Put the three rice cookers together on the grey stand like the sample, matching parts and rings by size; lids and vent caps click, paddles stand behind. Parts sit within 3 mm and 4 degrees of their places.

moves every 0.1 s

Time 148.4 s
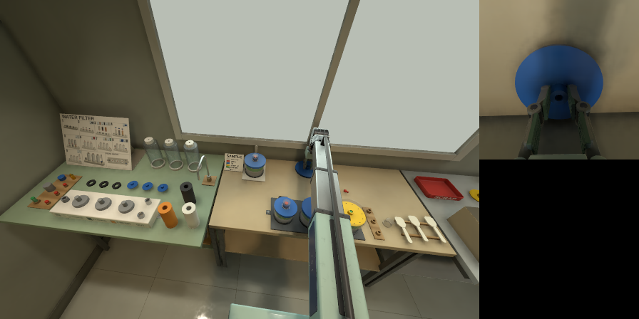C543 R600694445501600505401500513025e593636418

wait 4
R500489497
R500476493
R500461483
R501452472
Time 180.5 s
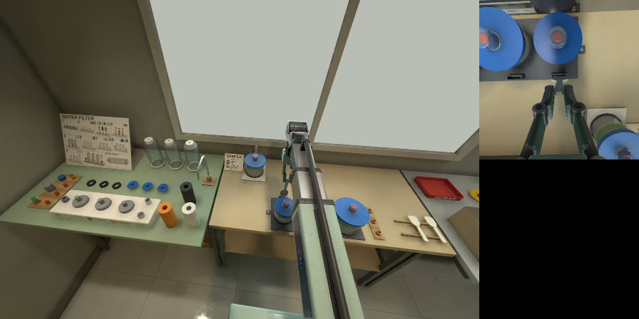C543 R554659390497597476401500512015e554608379

R501511500
R501515500500500499500
R500515500
R500517500
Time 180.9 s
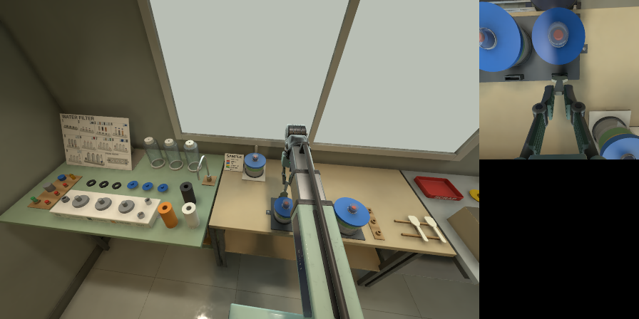C543 R555664390498597476401501512015e554611379

R500519500
R500518500
R500514500
R500509500
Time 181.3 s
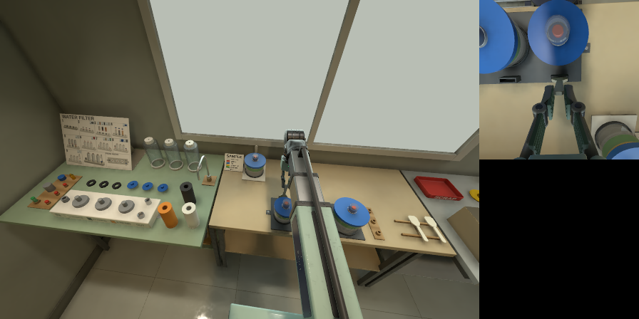C543 R555670390498597476401501512015e554616379

hold
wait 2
R500500500500500500515
hold
hold
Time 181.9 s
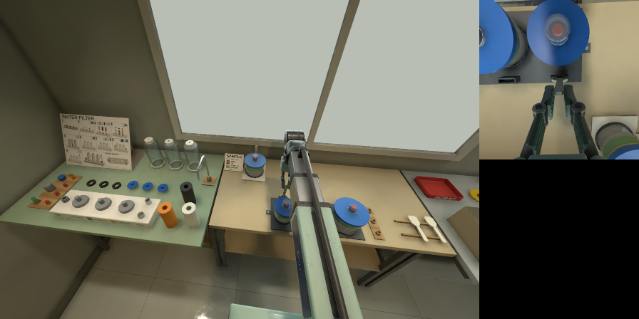C543 R555670390498597476401501512015e554617379

hold
hold
hold
hold
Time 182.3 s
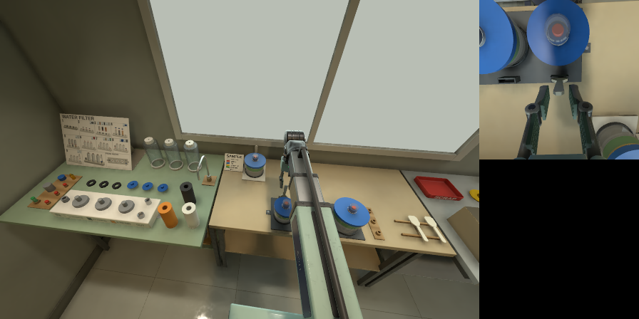C543 R555670390498597476401501512030e554617379

hold
R501492510
R504483517
R516472515504500500500
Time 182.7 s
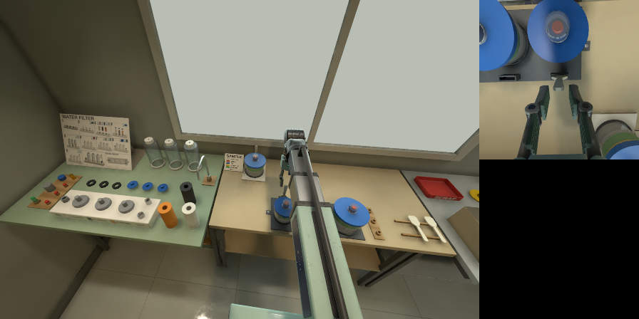C543 R555668393498597476401501512030e554615381

R530469503507500499506
R546474488511500499500
R557483478512500498500
R563493474513500498500
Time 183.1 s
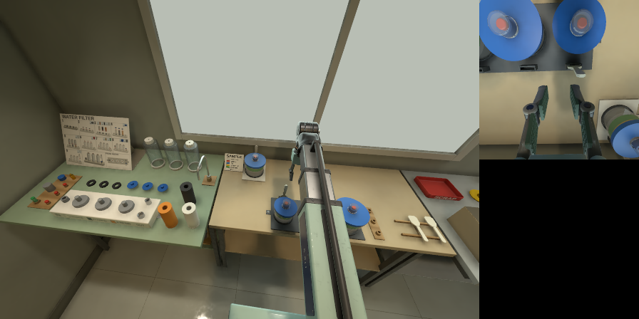C543 R567659392499599486401501512036e564607375

R566498472513500498500
R567500472514500498500
R567500471514500498500
R567500471515500498500
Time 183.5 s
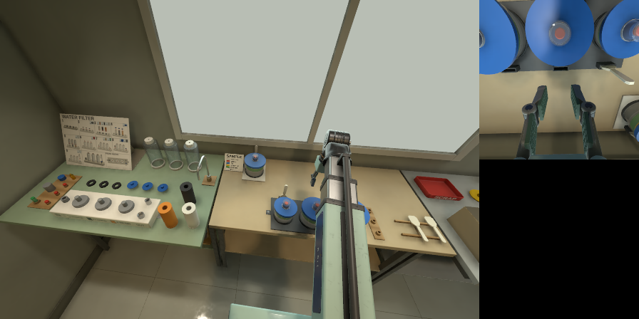C543 R589659382500600502401500512036e582607358

R567501471515500497500
R567501472515500497500
R567501472514500497500
R567501472514500498500
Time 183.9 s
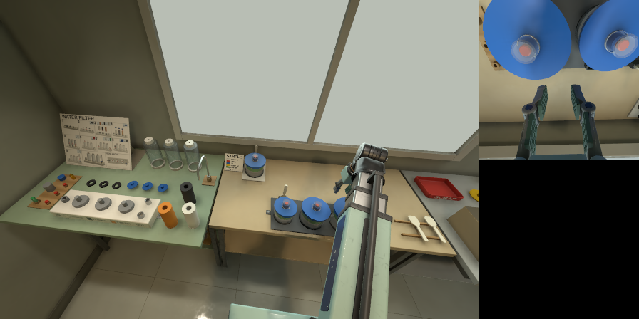C543 R612659373503598518401500512036e598608341

R567501471514500498500
R567501471515500498500
R567500471515500497500
R567500472515501497500
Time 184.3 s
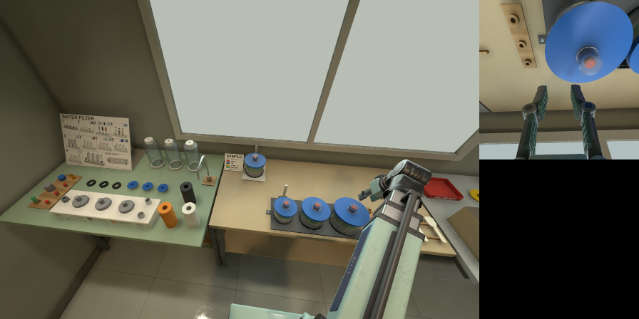C543 R634659363504594535401500512036e615610325

R567500472514501497500
R567500472514501498500
R567500471514500498500
R567500471515500498500
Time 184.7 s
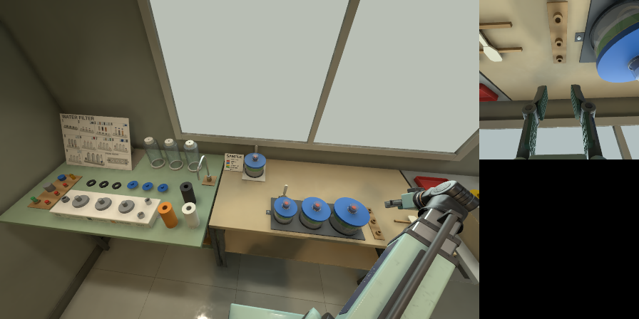C543 R656659354506587550401500513036e632614311

R567501471515500497500
R567503471515501497500
R566506472515501497500
R562517473515500498500
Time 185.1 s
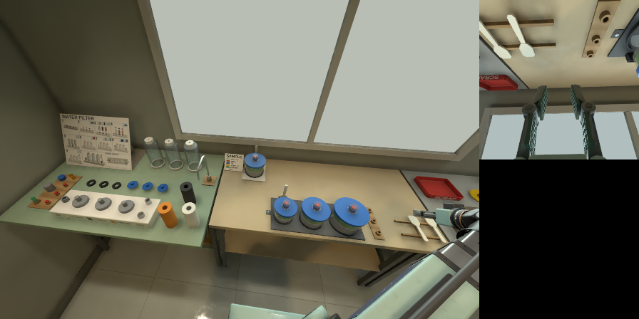C543 R678660344508576564401500513036e651619297

R556529476514500498500
R544545481510500499500
R531554486
R518553492
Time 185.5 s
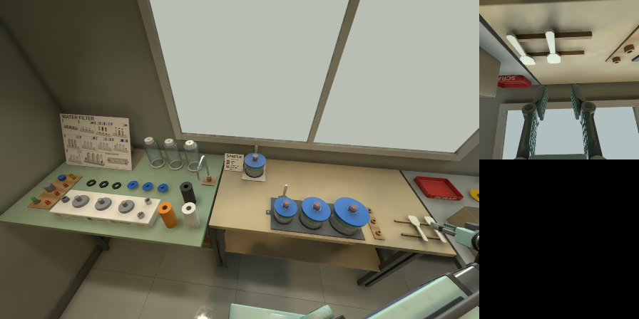C543 R694672337509567574401500512036e665633287

R508543496
R503527498
R500513499
hold
